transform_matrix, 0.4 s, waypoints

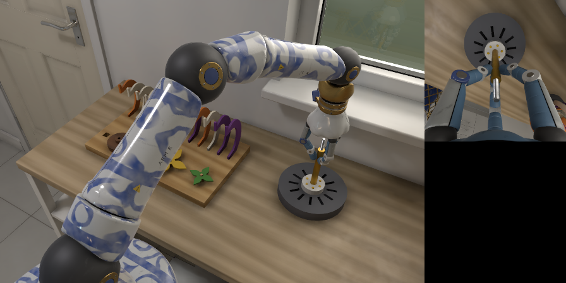R 610 -191 147, 0 0 -100, 13 -99 0, 9, tips 0 -14 148, 13 8 146, -8 4 146. Base. Camera -86 -327 816, 62 39 -68, 52 -85 -2
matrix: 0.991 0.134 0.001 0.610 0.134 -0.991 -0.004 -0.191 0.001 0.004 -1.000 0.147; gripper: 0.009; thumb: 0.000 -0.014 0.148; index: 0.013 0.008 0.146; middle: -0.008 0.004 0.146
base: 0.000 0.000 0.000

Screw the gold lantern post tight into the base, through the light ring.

matrix: 0.736 -0.677 0.010 0.610 -0.677 -0.736 -0.001 -0.191 0.008 -0.006 -1.000 0.147; gripper: 0.000; thumb: 0.000 0.002 0.139; index: 0.002 -0.005 0.138; middle: 0.005 -0.005 0.138
